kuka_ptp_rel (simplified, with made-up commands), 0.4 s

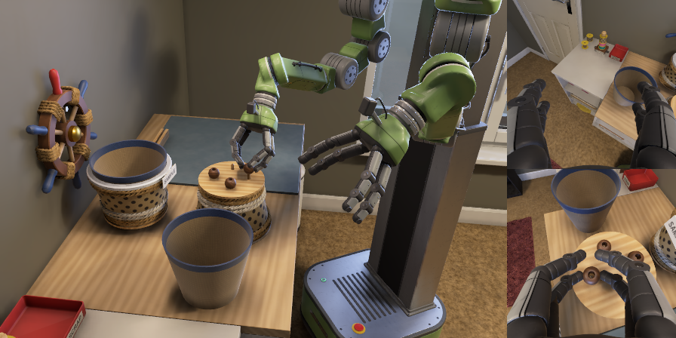R joints -24 -25 87 49 40 -85 93, 557 83 996, 46 48 -75, 72 -70 0, 11, tips 19 -15 145, 18 12 145, -18 19 147, -18 -20 146. L joints 44 -9 89 54 69 -111 96, 560 471 1175, 79 0 -62, 0 -100 0, 126, tips 18 74 147, 18 -74 147, -18 -74 147, -18 74 147. Torso joints 723. Base. Camera 933 1034 1613, -32 -79 -53, -93 37 2

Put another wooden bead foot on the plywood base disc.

R: PTP_REL {A1 0.09, A2 -0.03, A3 -1.30, A4 -0.10, A5 -0.46, A6 1.72, A7 -1.13}
R: GRIP(10.8)
L: PTP_REL {A1 0.01, A2 -0.01, A3 -0.05, A4 0.03, A5 0.00, A6 0.03, A7 -0.03}
